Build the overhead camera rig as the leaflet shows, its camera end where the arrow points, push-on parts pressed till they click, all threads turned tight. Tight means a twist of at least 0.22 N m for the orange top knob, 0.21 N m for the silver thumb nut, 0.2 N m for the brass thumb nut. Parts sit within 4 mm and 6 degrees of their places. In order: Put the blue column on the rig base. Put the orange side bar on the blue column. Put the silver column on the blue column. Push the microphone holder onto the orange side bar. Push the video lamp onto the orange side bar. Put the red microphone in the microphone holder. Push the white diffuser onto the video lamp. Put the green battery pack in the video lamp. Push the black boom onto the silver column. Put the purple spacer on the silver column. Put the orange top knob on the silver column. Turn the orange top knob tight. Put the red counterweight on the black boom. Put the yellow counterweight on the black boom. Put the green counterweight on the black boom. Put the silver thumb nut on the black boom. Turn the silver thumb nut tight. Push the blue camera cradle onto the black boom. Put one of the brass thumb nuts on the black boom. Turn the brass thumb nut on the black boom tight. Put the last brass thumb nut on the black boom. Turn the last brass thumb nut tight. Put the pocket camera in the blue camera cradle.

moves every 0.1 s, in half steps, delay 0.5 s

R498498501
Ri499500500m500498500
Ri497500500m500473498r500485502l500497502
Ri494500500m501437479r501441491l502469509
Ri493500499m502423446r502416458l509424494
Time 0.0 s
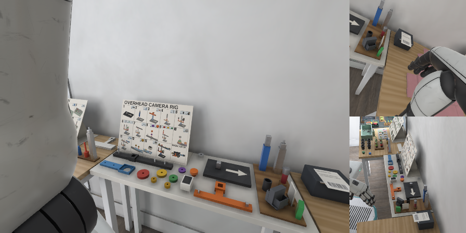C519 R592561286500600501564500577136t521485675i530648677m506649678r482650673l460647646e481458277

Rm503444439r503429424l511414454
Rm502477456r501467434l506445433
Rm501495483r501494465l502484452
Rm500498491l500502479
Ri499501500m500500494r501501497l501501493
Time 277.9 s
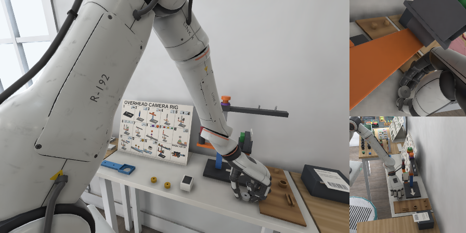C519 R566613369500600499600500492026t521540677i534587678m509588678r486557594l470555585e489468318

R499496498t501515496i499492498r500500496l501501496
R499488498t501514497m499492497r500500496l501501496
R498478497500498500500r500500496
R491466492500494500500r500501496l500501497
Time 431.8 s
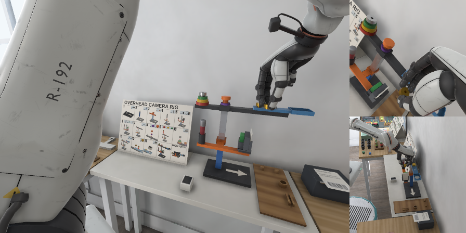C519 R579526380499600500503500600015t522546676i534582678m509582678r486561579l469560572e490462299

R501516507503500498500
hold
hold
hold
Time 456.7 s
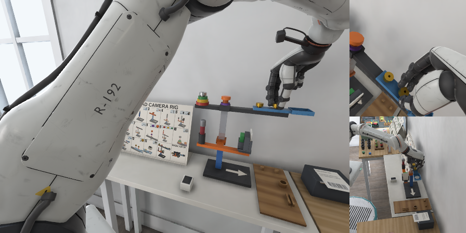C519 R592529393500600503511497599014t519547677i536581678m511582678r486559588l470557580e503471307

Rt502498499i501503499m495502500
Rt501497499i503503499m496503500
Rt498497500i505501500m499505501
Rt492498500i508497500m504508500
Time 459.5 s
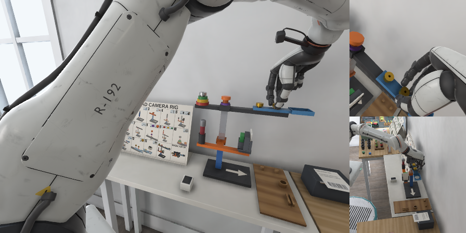C519 R592530393500600503511497599019t529544676i531588678m501579678r486559588l470557580e503471307

Rt506518496i493491497m500489497
Rt509514497i495494498m499489497
Ri496495498m497489496
Rt510515496i495495498
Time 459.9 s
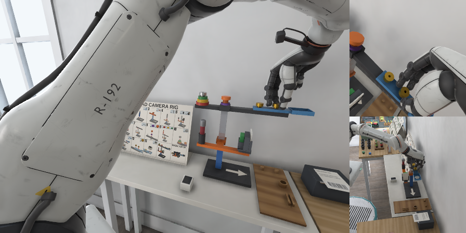C519 R592530393500600504511497599018t513544676i542578678m512589678r486559588l470557580e503471307

Rt510515495i494496497m495489496
Rt510516495i494495497m495488497
Rt510517495i494495497
Rt509518495i494494497m497488497
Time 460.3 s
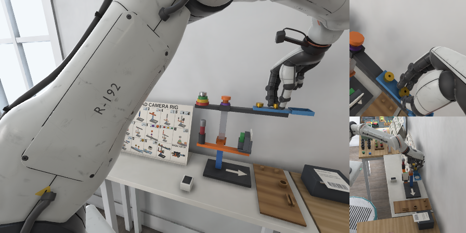C519 R592530393500600504511496599012t514547677i539577678m514585678r486559588l470557580e503471307

Ri494493496m498488496
Rt506519494
Rt503501499i499501499m497499500
Rt502498499i502503499m495502500
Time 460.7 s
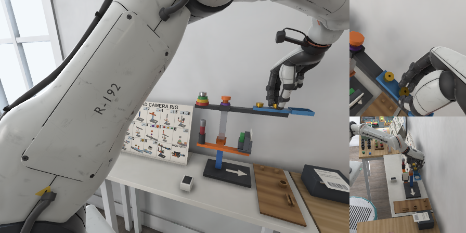C519 R592530393500600503511497599014t520546677i535582678m509582678r486559588l470557580e503471307

Rt500497500m495504501
Rt496497500i505499500m499506501
Rt490498499i508495500m505509500
Rt486500500i510491500m510509500
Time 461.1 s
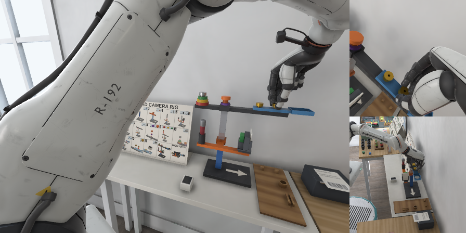C519 R592530393500600503511497599013t528546677i529586678m506576677r486559588l470557580e503471307

Rt487502500i508491500m510507500
Rt494506500i502492500m507501500
Rt501513498i496491498m503494498
Rt506518496i493490497m501489497
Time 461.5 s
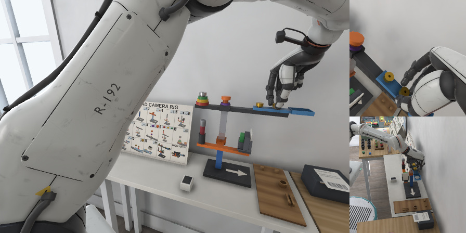C519 R592530393500600504511497599020t526543676i533588678m502581678r486559588l470557580e503471307

Rt509516497i494494498m499488496
Rt509515497
Rt510515496m496489496
Ri495495497m495489496
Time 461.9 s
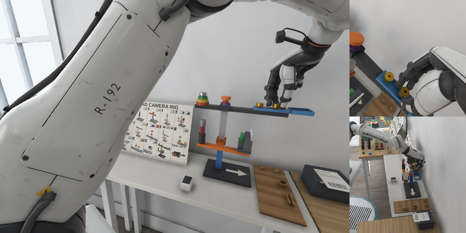C519 R592530393500600504511497599016t513545676i542577678m513588678r486559588l470557580e503471307

Rt510517495i494495497m495488497
Rt510517495i493495497m495488497
Rt509518495i493493497m496488497
Rt507518494i494492496m497489497
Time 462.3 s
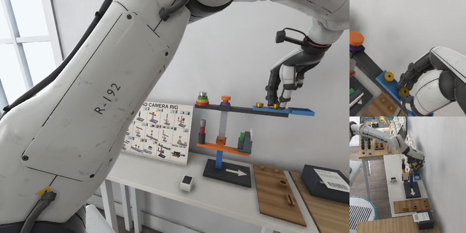C519 R592530393500600504511497599014t515546677i539578678m515585678r486559588l470557580e503471307

Ri495491496m498490497
Rt502502499i498500499m497499500
Rt501498500i500502499m496502501
Rt501497500i502503499m495504501
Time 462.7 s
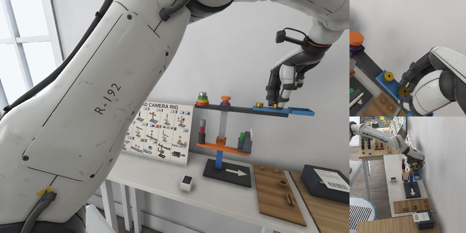C519 R592530393500600503511497599015t521546677i535583679m510581678r486559588l470557580e503471307

Rt498497499i504501499m498505500
Rt493498499i508497500m503507500
Rt487499500i510492500m508509500
Rt486501500i509490500m510509500
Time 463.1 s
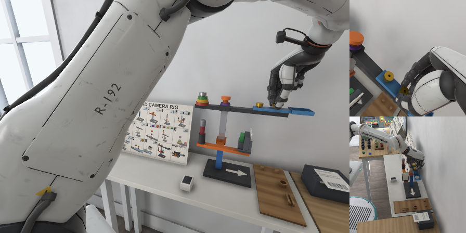C519 R592530393500600504511497599014t528546676i529587678m505575677r486559588l470557580e503471307

Rt491504500i504491500m508504500
Rt498510499i498492499m504497499
Rt504516498i493491498m501490498
Rt506517496i493491497m500489497
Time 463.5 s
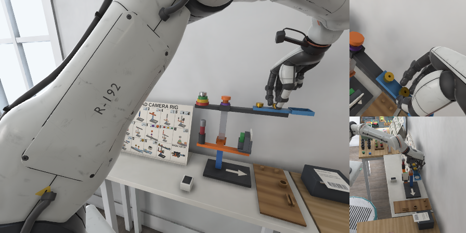C519 R592530393500600504511496599020t524543676i536587678m504583678r486559588l470557580e503471307

Rt509514497i495495498m499489497
Ri495495498m497489497
Rt510514496i495496498
Rt509515495i494495497m496490496
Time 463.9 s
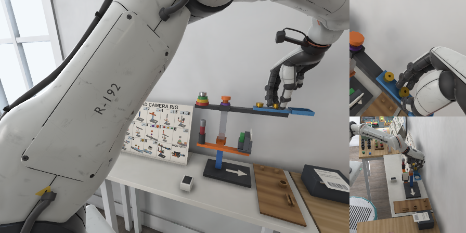C519 R592530393500600504511497599013t513547676i541576677m513587677r486559588l470557580e503471307

Rt509516495i494495497m496489497
Rt508517495i493494497m496489497
Ri494493496m496489497
Rt505518494i495492496m497490497
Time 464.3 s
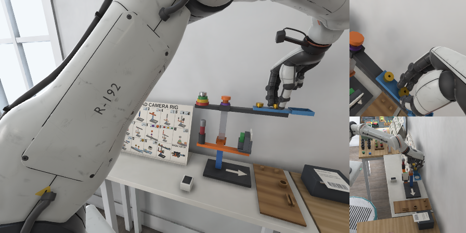C519 R592530393500600504511497599012t516547677i539578678m514584678r486559588l470557580e503471307

Ri496492496m499491497
Rt502500499i499502499m497501500
Rt502497500i502504500m495503501
Rt500496500i503503500m496504501
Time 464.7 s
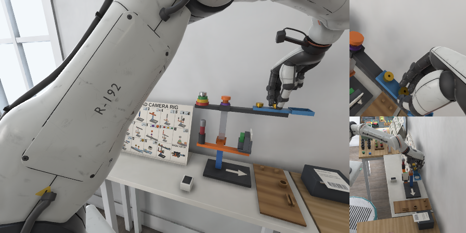C519 R592530393500600503511497599014t523546677i534583679m509580678r486559588l470557580e503471307

Rt495497500i506499500m500506501
Rt489498500i509494500m506509500
Rt485501500i510490500m510509500
Rt489503500i506490500m510506500
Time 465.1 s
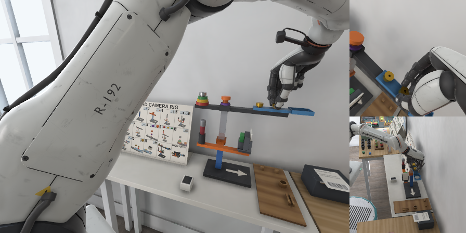C519 R592530393500600503511497599014t528546676i529587678m504576677r486559588l470557580e503471307

Rt496508499i500492499m506499499
Rt503514498i495492498m502493498
Rt506517496i493491497m500489497
Rt509514497i495494498m499489497
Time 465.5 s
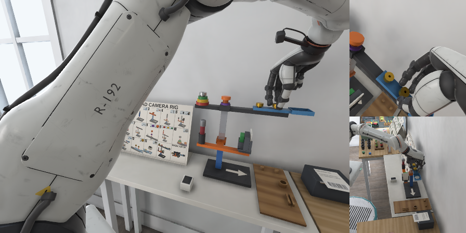C519 R592530393500600504511497599021t521542676i538585678m505585678r486559588l470557580e503471307

Ri495495498
Rt509514496m497490496
Rt509515495i495495497m496490496
Rt509516495i494495497m495489497
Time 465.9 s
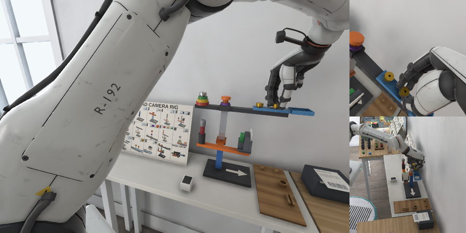C519 R592530393500600503511497599012t514548676i540576678m513586677r486559588l470557580e503471307

Rt510516495i493495497m495488497
Rt509517495i493494497m496488497
Ri494493497m497489497
Rt505518495m499490497
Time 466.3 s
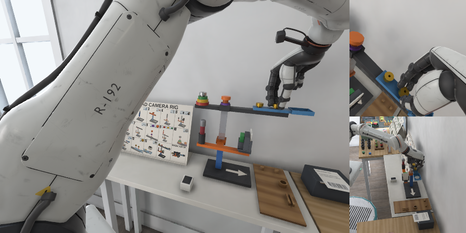C519 R592530393500600504511497599013t516547677i538578678m514584678r486559588l470557580e503471307

Rt503502499i499501499m498499500
Rt503499499i501503499m496502500
Rt502498499i502503499m495503500
Rt498498499i504500499m498505500
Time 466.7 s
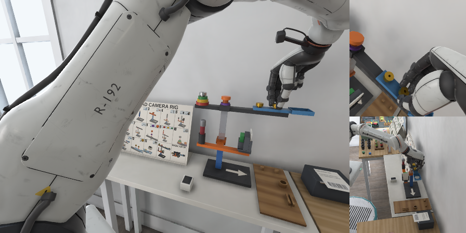C519 R592530393500600503511497599014t524546677i532584679m507578678r486559588l470557580e503471307

Rt491498500i508496500m504508501
Rt486500500i510492500m509509500
Rt486501500i508491500m510508500
Rt493505499i503492499m507502499
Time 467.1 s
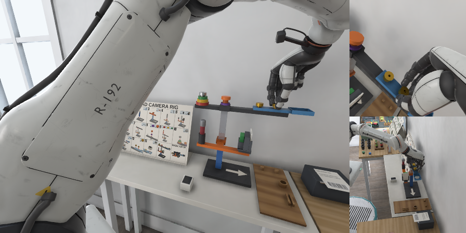C519 R592530393500600503511497599017t528545676i530587678m503577677r486559588l470557580e503471307

Rt500511499i497492499m504495499
Rt505517497i493491498m501490498
Rt509515498m499488497
Rt509514497i495495498
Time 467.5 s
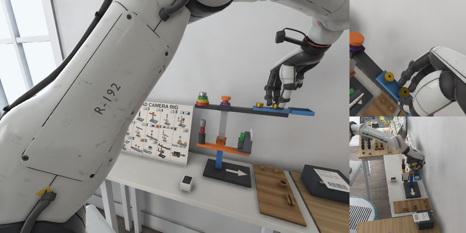C519 R592530393500600504511497599020t517543676i540583678m508587678r486559588l470557580e503471307

Rt509514496m497490496
Rt510515495i495495497m496490496
Rt510515495i494495497m496489496
Rt510516495i494495497m496488497
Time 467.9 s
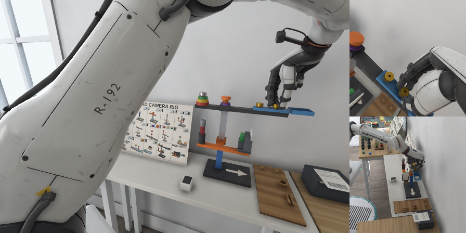C519 R592530393500600504511497599012t513548676i540576678m514585677r486559588l470557580e503471307

Rt510517495i494495497m496488497
Ri494494497m497488497
Rt507518495i494493497m498489497
Rt504502499i497500499m498498500
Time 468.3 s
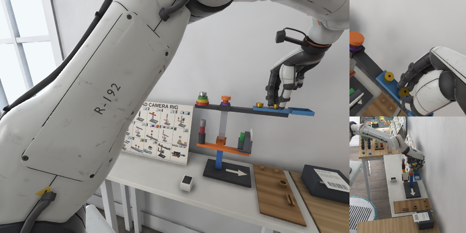C519 R592530393500600503511497599013t517547676i537579678m511583677r486559588l470557580e503471307

Rt503500499i500502499m496501500
Rt502498499i502503499m495503500
R496500498t500498499i503501499m497504500
Rt494498500i507498500m502507500
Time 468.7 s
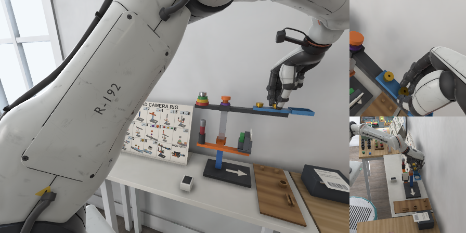C519 R592530393500600503511497599014t524546677i532584679m507578678r486559588l470557580e503471307

Rt488499500i509493500m507509500
Rt485501500i509490500m510509500
Rt490503500i505491500m509505500
Rt497509499i500492499m505498499
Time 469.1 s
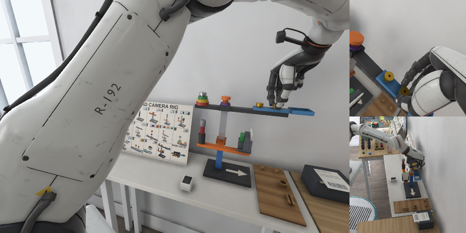C519 R592530393500600503511497599017t528544676i530588678m502578677r486559588l470557580e503471307

Rt504515498i495491498m502491498
Rt506518497i493491498m500489498
Rt509515497i494494498m499488497
Rt510514497i495495498m497489497
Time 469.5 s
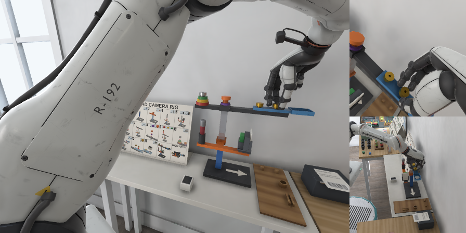C519 R592530393500600504511496599020t515543676i541580678m510588677r486559588l470557580e503471307

Rt510514496i495496497m496488496
Rt511515495i495496497m495488496
Rt511516495i494495497m495488496
Rt511517495i494495497m496487496
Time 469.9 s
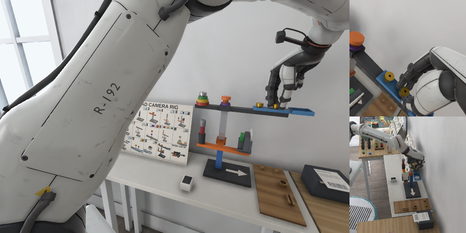C519 R592530393500600504511496599012t513548676i539576678m514586678r486559588l470557580e503471307

Rt509518495i493493497m497487497
Rt507518495i494492496m498488497
Rt505519494
Rt502501499i499500499m497500500
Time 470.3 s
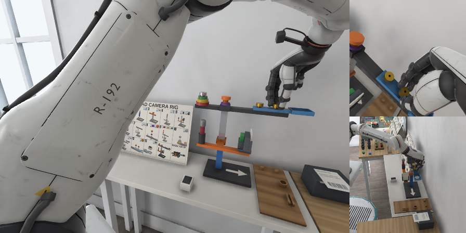C519 R592530393500600504511496599014t517546677i537580678m511584678r486559588l470557580e503471307

Rt501497499i502502499m495503500
Ri503502499
Rt496497500i505499500m499506501
Rt490498500i508495500m505508500
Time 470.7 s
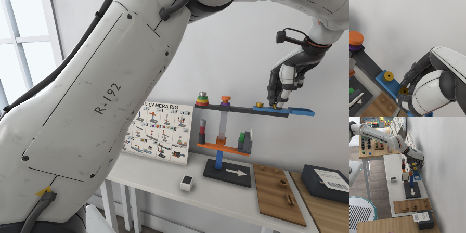C519 R592530393500600504511497599014t527546677i530586679m506576677r486559588l470557580e503471307

Rt485500500i510491500m509510500
Rt487501500i507491500m510508500
Rt494506499i502492499m506501499
Rt502512498i496492498m503493498
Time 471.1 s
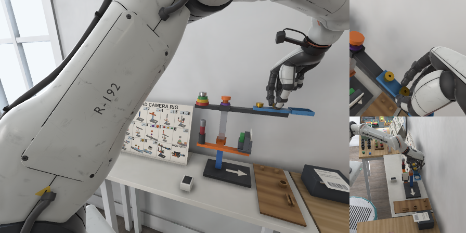C519 R592530393500600504511497599018t529544676i532588678m501578677r486559588l470557580e503471307

Rt506517497i493491497m501489497
Rt509515497i494494498m499488497
Ri495494498
Rt509515497i495494498m497489497
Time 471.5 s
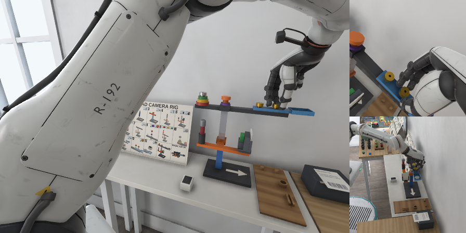C519 R592530393500600504511497599020t514543676i542580678m510588678r486559588l470557580e503471307

Rt508515496i494494497m496490497
Rt509516495i494494497m495490497
Rt508517495i493494497m495489497
Rt507517494i494493496m496489497
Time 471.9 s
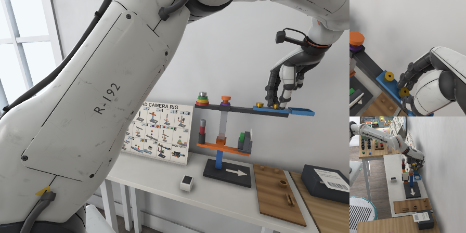C519 R592530393500600504511496599012t514548676i539577678m514585677r486559588l470557580e503471307

Rt506517495i494492496m498489497
Rt505518495i495492496m499490497
Rt502501499i498500499m498499500
Rt501498499i501502499m495502500
